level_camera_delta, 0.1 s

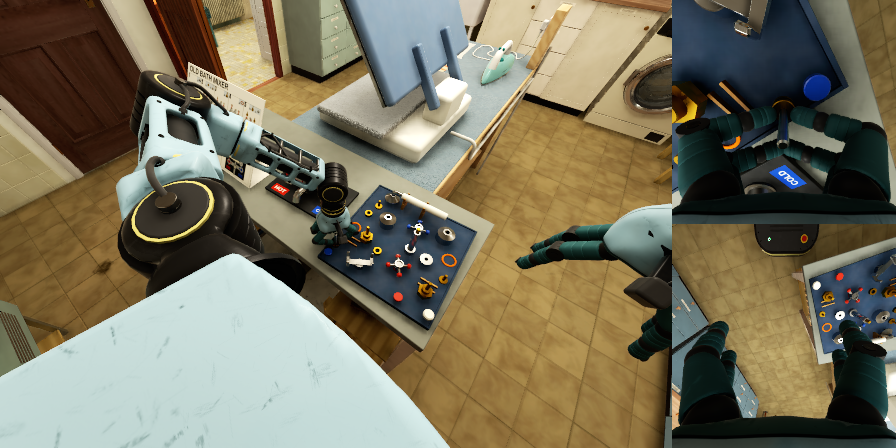R 301 302 120, 0 100 0, -59 0 81, 112, tips 19 -66 131, 19 66 131, -19 66 131, -19 -66 131. L -7 622 405, 0 100 0, -96 0 -28, 11, tips 19 13 109, 19 -14 109, -19 -6 107, -19 6 107. Base. Head 54 53. Camera 634, 0 80 59, 100 0 0

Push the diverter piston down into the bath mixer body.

R500500500500500500500 L499495501500500500489t500494496i500510494m500506496r500494496 B500500500
